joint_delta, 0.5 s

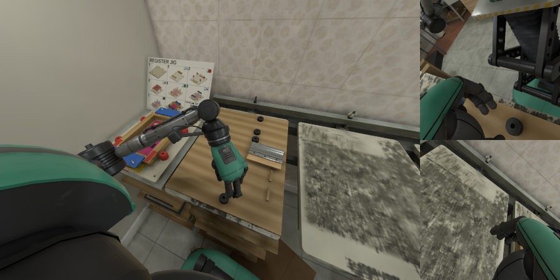R joints 11 42 17 127 43 -94 14, 442 -333 956, 2 -2 -100, 100 -1 2, 96, tips 15 -12 123, 21 106 124, 4 106 125, -13 107 122, -28 104 102. L joints 40 51 -36 125 98 -96 -62, 302 148 898, 0 0 -100, 54 84 0, 38, tips 15 -20 124, 24 -73 125, 6 -73 125, -10 -40 66, -21 -39 60. Torso joints 229. Base. Head 30 38. Camera 119 71 1285, 60 38 -71, 50 -87 -5

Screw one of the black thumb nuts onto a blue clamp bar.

R500500499500500500500500t500500500 L447505482488455534453501t500500500i500500500m500500500r500500501l501500500 B500500500 E500500
